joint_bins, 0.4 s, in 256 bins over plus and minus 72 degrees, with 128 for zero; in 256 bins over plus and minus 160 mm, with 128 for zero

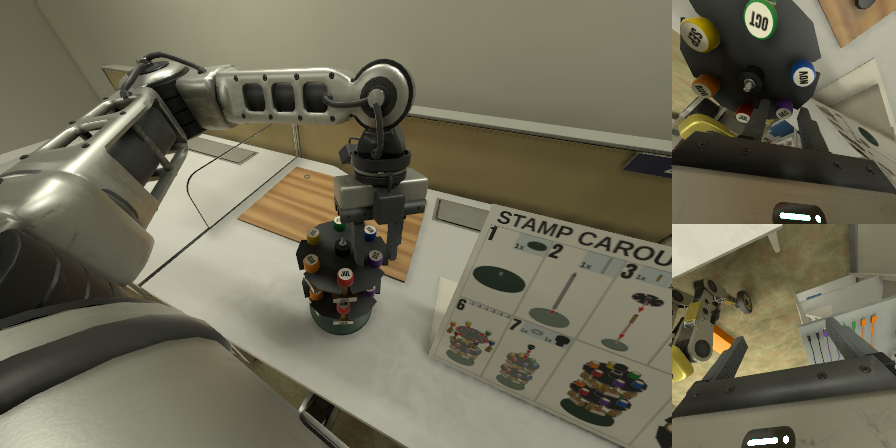R joints 105 33 65 109 73 101 34, 57 -572 282, 0 0 -100, 0 -100 0, 110. L joints 96 43 -86 120 -70 88 120, 322 102 209, -18 -17 -97, 67 -74 0, 40. Torso joints 355. Base. Head 31 45. Camera 110 43 481, 61 37 -70, 52 -85 0

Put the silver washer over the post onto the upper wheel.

128 128 128 128 128 128 128 255 138 128 134 123 134 141 123 94 128 128 128 128 128 128
